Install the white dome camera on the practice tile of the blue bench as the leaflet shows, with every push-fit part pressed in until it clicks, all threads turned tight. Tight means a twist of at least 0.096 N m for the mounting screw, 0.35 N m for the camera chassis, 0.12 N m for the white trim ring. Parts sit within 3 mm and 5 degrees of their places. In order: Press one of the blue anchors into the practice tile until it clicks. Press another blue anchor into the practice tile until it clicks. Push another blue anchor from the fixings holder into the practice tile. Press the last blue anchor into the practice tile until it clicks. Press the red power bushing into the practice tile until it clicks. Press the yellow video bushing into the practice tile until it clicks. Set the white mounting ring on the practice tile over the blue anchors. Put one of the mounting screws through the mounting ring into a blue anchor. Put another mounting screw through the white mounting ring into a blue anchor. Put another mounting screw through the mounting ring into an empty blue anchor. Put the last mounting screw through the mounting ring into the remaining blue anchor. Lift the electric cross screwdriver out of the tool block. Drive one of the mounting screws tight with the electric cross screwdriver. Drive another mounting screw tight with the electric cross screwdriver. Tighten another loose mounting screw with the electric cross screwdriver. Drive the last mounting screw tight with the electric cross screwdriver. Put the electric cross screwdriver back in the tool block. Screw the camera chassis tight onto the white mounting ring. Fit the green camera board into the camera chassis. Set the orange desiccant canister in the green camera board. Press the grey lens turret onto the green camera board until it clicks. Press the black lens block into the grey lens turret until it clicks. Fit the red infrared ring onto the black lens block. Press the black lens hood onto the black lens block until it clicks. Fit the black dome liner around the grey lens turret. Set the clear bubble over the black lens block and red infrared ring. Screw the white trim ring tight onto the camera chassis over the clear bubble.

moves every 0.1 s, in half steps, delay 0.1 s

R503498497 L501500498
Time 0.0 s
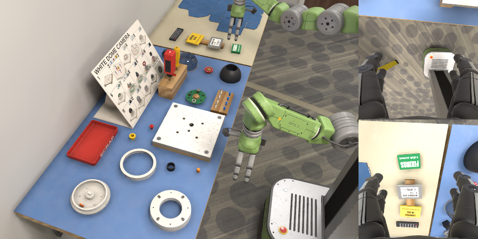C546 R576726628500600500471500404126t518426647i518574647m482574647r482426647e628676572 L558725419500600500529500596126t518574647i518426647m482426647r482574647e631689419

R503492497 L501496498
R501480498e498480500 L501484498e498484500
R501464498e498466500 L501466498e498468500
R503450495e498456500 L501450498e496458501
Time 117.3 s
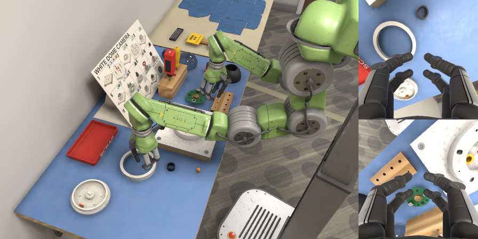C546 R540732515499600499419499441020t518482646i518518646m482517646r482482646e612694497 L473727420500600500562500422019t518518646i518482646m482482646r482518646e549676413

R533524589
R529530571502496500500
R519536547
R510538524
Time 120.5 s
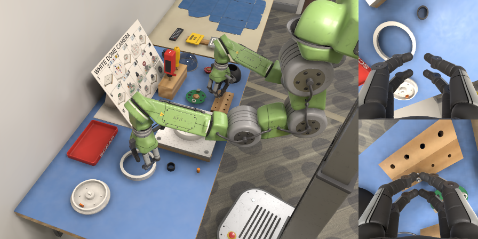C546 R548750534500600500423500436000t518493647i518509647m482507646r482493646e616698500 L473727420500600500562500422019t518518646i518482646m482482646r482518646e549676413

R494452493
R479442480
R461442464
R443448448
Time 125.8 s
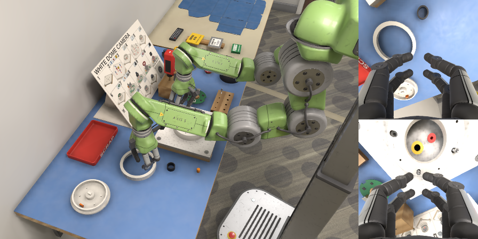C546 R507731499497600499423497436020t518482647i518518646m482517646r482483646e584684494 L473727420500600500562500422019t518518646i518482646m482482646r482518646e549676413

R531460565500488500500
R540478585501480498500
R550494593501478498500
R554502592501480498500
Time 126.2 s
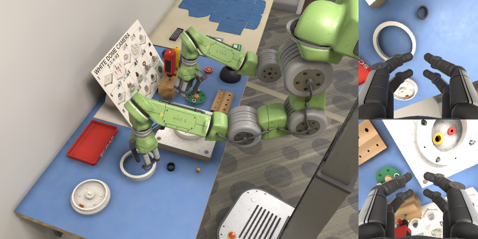C546 R514727513497600499431497428020t518482647i518518647m482517646r482483646e589685500 L473727420500600500562500422019t518518646i518482646m482482646r482518646e549676413

R563506586501482498500
R573506577501482498500
R583506567501482498500
R589508557501480498500
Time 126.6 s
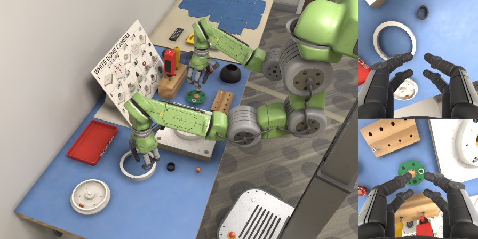C546 R528728530498600499441498419020t518482647i518518647m482517646r482483646e598688504 L473727420500600500562500422019t518518646i518482646m482482646r482518646e549676413

R592514550501478498500
R589522545501478498500
R574536536501486498500
R553548525
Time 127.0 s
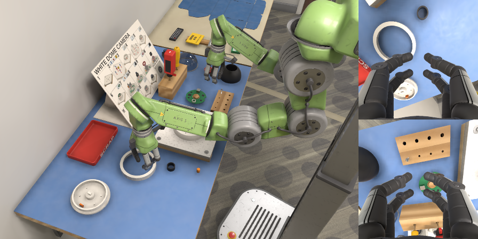C546 R545733539499600500453499412020t518482647i518518647m482517646r482483646e611692504 L473727420500600500562500422019t518518646i518482646m482482646r482518646e549676413

R530550514
R514544505
R504526501
hold
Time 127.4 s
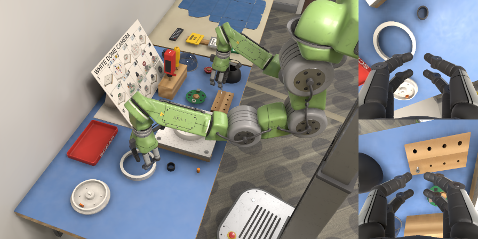C546 R549742541500600500453500412020t518482647i518518647m482517646r482483646e614695502 L473727420500600500562500422019t518518646i518482646m482482646r482518646e549676413

hold
hold
R504510499
R504522501500498500500
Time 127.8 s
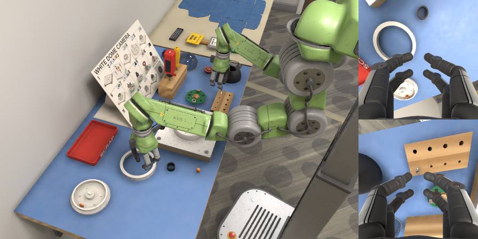C546 R549743541500600500453500412020t518482647i518518647m482517646r482483646e614695502 L473727420500600500562500422019t518518646i518482646m482482646r482518646e549676413

R504530501
R502530500
R502526500
R502520500
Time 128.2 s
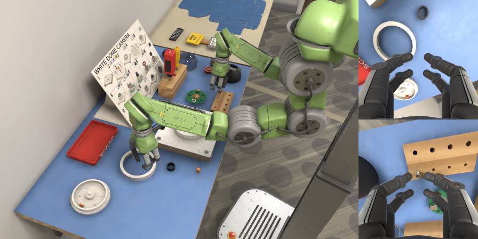C546 R549749541500600500454500411020t518482647i518518647m482517646r482483646e615696502 L473727420500600500562500422019t518518646i518482646m482482646r482518646e549676413

R504512499
hold
hold
hold
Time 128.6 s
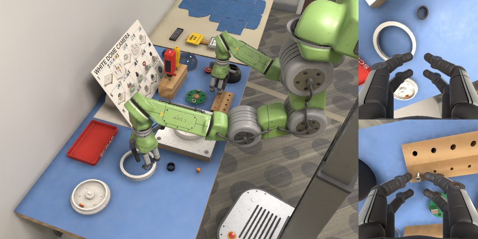C546 R549750541500600500454500411020t518482647i518518647m482517646r482483646e615697502 L473727420500600500562500422019t518518646i518482646m482482646r482518646e549676413

Rt500506500i500494500m500496501r500504501
hold
Rt500506499m500496500r500504500
Rt500506500i500494500m500494500r500506500
Rt500505500i500494500m500494500r500506500
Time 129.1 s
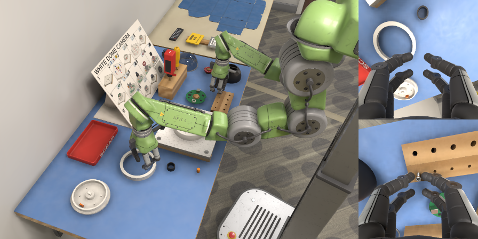C546 R549750541500600500454500411009t518488647i518513647m482514647r482486647e615697502 L473727420500600500562500422019t518518646i518482646m482482646r482518646e549676413

Rt500505500i500494500
Rt500505500i500494500m500494500r500506500
Rt500502499i500497498m500498499r500502499
Rt500502498i500495497m500497498r500503498
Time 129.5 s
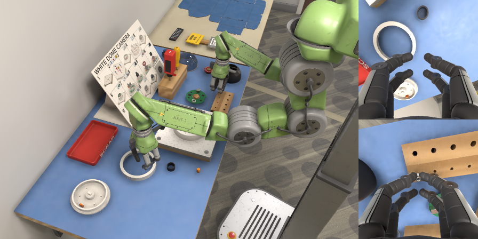C546 R549750541500600500454500411001t518492647i518509648m482508647r482492647e615697502 L473727420500600500562500422019t518518646i518482646m482482646r482518646e549676413

Rt500502498
R502490500
R502470500i500497499
R499448496
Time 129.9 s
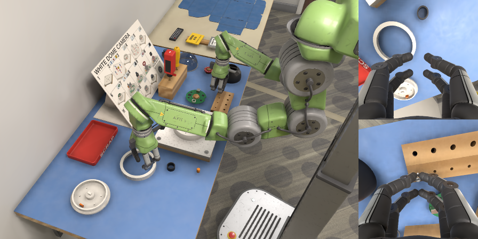C546 R549749541500600500454500411000t518492646i518508647m482507646r482493646e615696502 L473727420500600500562500422019t518518646i518482646m482482646r482518646e549676413

R498432490
R490426476
R482428457500498500500
R474440442500488500500
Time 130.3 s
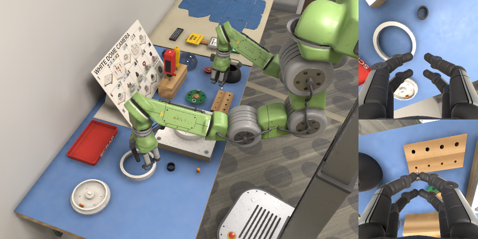C546 R548735538499600500454500411001t518492646i518508647m482507646r482493646e613693502 L473727420500600500562500422019t518518646i518482646m482482646r482518646e549676413

R473458438500474500500
R470472431500466498500
R465482422500466498500
R461486411498466500500
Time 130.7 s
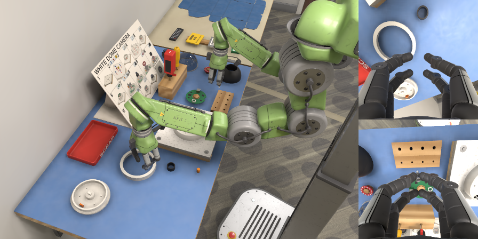C546 R541727524500600501471501404001t518492646i518508647m482507646r482493646e610690499 L473727420500600500562500422019t518518646i518482646m482482646r482518646e549676413

R460490407498468500500
R460492407498468500500
R461492411498466500500
R465496420498464500500
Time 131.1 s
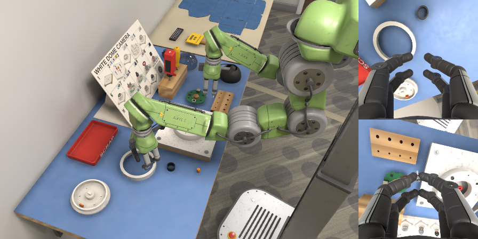C546 R532726505500600501494501400001t518492646i518508647m482507646r482493646e604688494 L473727420500600500562500422019t518518646i518482646m482482646r482518646e549676413

R472498433499464502500
R476506442499472502500
R476514442
R480522451500496500500
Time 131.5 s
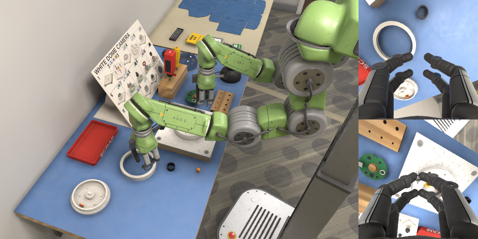C546 R526726491500600500516500401001t518492646i518508647m482507646r482493646e599687490 L473727420500600500562500422019t518518646i518482646m482482646r482518646e549676413

R489524470
R497522488
R501514498499500502500
R504508499
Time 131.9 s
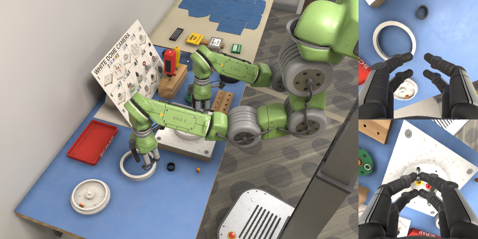C546 R523731485501600501517501401001t518492646i518508647m482507646r482493646e598689489 L473727420500600500562500422019t518518646i518482646m482482646r482518646e549676413

R504504499
hold
hold
hold
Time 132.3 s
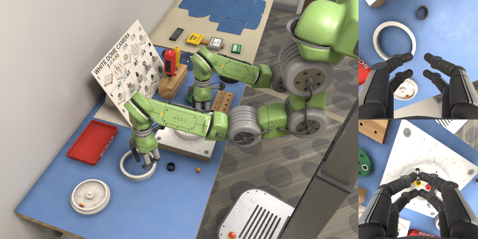C546 R523732485500600500517500401001t518492646i518508647m482507646r482493646e598689489 L473727420500600500562500422019t518518646i518482646m482482646r482518646e549676413

R503504503494500501500
R503510503489500505500
R505510503491500504500
R504508501
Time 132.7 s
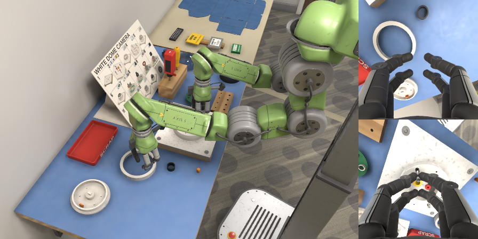C546 R523734485498600495517496402001t518492646i518508647m482507646r482493646e599690490 L473727420500600500562500422019t518518646i518482646m482482646r482518646e549676413

R502504501
hold
hold
hold
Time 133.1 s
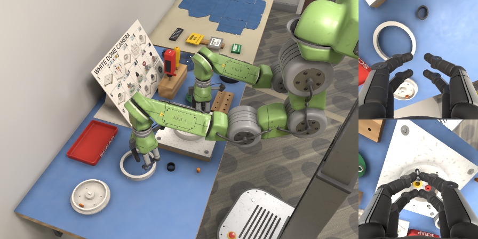C546 R523735485498600495517495402001t518492646i518508647m482507646r482493646e600691490 L473727420500600500562500422019t518518646i518482646m482482646r482518646e549676413

R504500501
R504502501
R504506501
R504510499
R504514499
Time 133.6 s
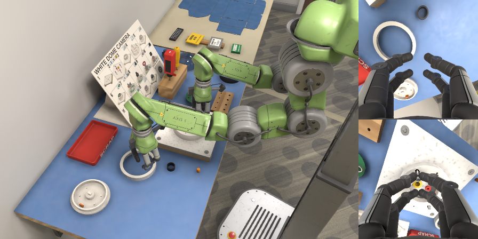C546 R523736485498600495517495402001t518492646i518508647m482507646r482493646e600691490 L473727420500600500562500422019t518518646i518482646m482482646r482518646e549676413

R502514500
R502512501
R502512501
hold
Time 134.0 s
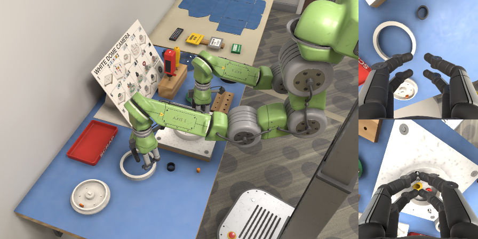C546 R523739485498600495517495402001t518492646i518508647m482507646r482493646e600692490 L473727420500600500562500422019t518518646i518482646m482482646r482518646e549676413

hold
hold
R504500499t500501500i500498500m500499500r500501500
Rt500501500i500499500m500499500r500501500
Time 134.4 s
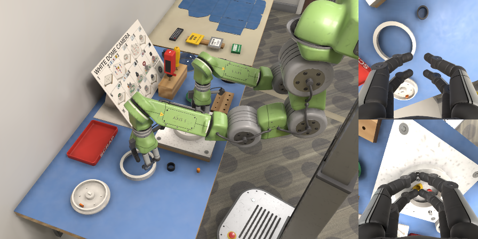C546 R523740485498600495517495402001t518492647i518509647m482507646r482493646e601692490 L473727420500600500562500422019t518518646i518482646m482482646r482518646e549676413

Rt500499500i500501500m500501500r500499500
R502498501t500498500i500502500m500502500r500498500
Rt500497500i500503500m500503500r500497500
R502492501t500496500i500503500m500504500r500496500
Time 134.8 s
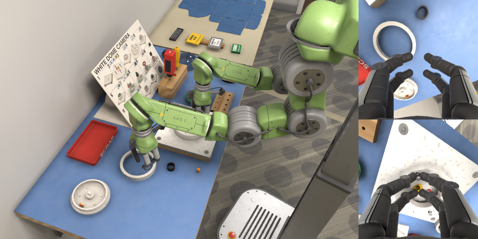C546 R523740485498600495517495402005t518490647i518510647m482509646r482491646e601692490 L473727420500600500562500422019t518518646i518482646m482482646r482518646e549676413

R502476501t500492500i500509499m500509500r500491500
R499456504t500487500i500513499m500514500r500486500
R489438513t500483500i500517500m500518501r500482501
R477430524500498500500t500482500i500519500m500520501r500480501
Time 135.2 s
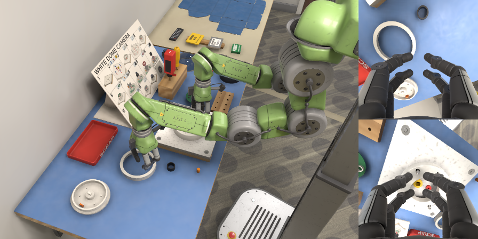C546 R522732486498600495517495402029t518477647i518522647m482521646r482479646e598690490 L473727420500600500562500422019t518518646i518482646m482482646r482518646e549676413

R469434534500486500500t500483500i500518500m500519500r500481500
R464442539501472498500m500513500
R456448547502464500500
R447448555502462500500r500497500
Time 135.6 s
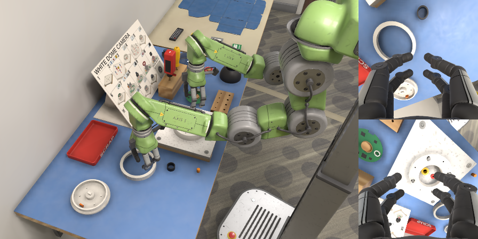C546 R514719494499600495533496406062t518461647i518539647m482539647r482461646e588680493 L473727420500600500562500422019t518518646i518482646m482482646r482518646e549676413

R445446564502462500500
R446444570502462501500
R452444575502462501500
R457444578502462501500
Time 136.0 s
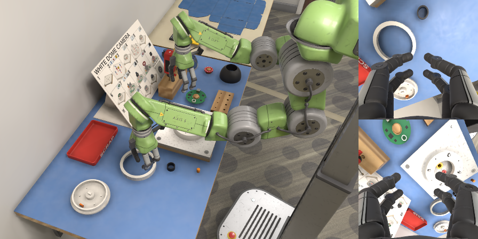C546 R502708508501600496557496418063t518460647i518540647m482540647r482460647e576667500 L473727420500600500562500422019t518518646i518482646m482482646r482518646e549676413

R464444582503462503500
R473444586503462503500
R482446588503462503500
R487450587503460503500
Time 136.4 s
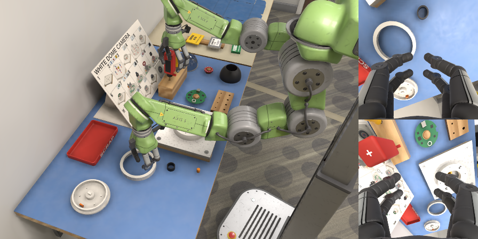C546 R496697526501600498578498437063t518460647i518540647m482540647r482460647e568654508 L473727420500600500562500422019t518518646i518482646m482482646r482518646e549676413

R491460576503460503500
R493472565503464503500
R495492559502474501500
R496508554502484501500
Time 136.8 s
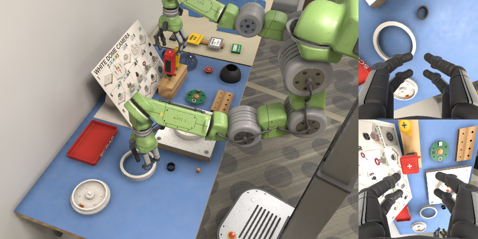C546 R493692541500600499591499458063t518460647i518540647m482540647r482460647e565645516 L473727420500600500562500422019t518518646i518482646m482482646r482518646e549676413

R498524537
R501534520
R503526505
hold
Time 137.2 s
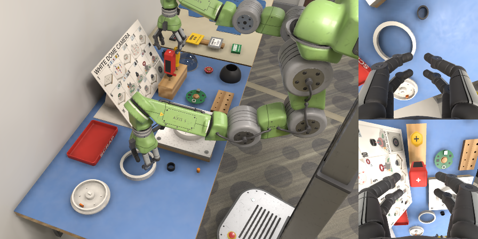C546 R492698546500600500592500461063t518460647i518540647m482540647r482460647e564647518 L473727420500600500562500422019t518518646i518482646m482482646r482518646e549676413

R504498499
hold
R504500501
R504516501
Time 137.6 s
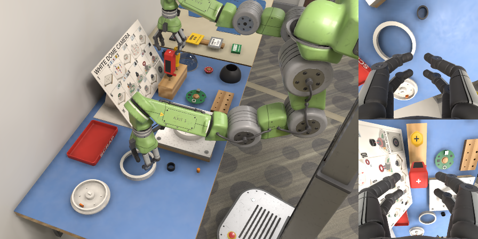C546 R492698546500600500592500461063t518460647i518540647m482540647r482460647e564647518 L473727420500600500562500422019t518518646i518482646m482482646r482518646e549676413

R504532501
R504548501
R502552501
R504556499
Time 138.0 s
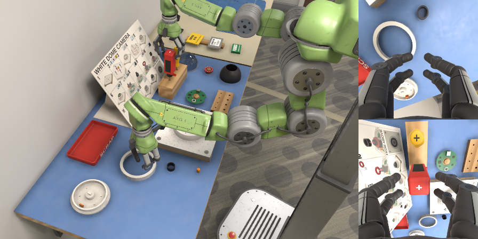C546 R492707546500600500592500461063t518460647i518540647m482540647r482460647e564651518 L473727420500600500562500422019t518518646i518482646m482482646r482518646e549676413

R504556499
R506554499
R504550499
R504542501
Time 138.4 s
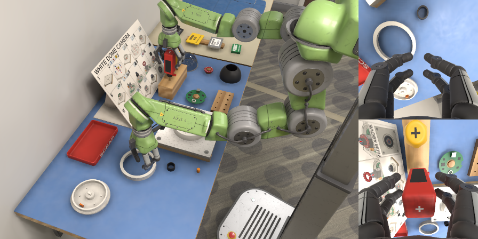C546 R492719546500600500592500461063t518460647i518540647m482540647r482460647e565655518 L473727420500600500562500422019t518518646i518482646m482482646r482518646e549676413

R504532501
R504516501
R504504499
hold
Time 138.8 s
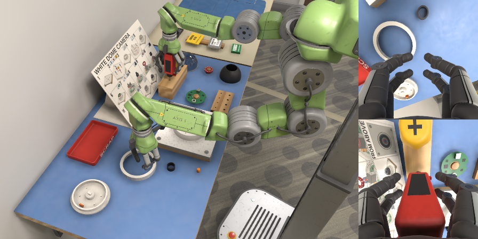C546 R492723546500600500592500461063t518460647i518540647m482540647r482460647e565656518 L473727420500600500562500422019t518518646i518482646m482482646r482518646e549676413

hold
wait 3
R506498501
hold
hold
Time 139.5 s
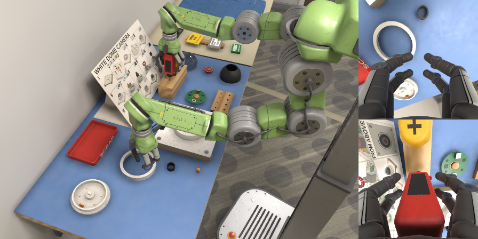C546 R492723546500600500592500461063t518460647i518540647m482540647r482460647e565656518 L473727420500600500562500422019t518518646i518482646m482482646r482518646e549676413

hold
Rt500505500i500495500m500495500r500505500
hold
Rt500505500i500495500m500495500r500505500
Rt500505500i500495500m500495500r500505500
Rt500505500i500495500m500495500r500505500
